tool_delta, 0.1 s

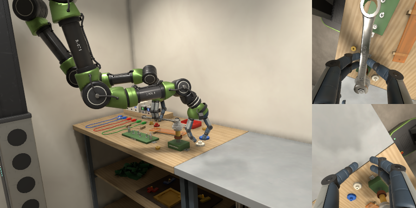R 157 389 1087, 0 100 0, -99 0 -11, 26, tips 0 -22 145, 12 21 147, -12 21 147. L -8 350 1317, -4 100 -9, 56 9 82, 13, tips 0 14 144, 12 -15 146, -12 -16 146. Base. Camera 498, -2 20 98, 100 8 0

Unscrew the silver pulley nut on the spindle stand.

R500500500500500500499t500500500i500500500m500500500 L499500500500500500487t500470483i500532482m500532483
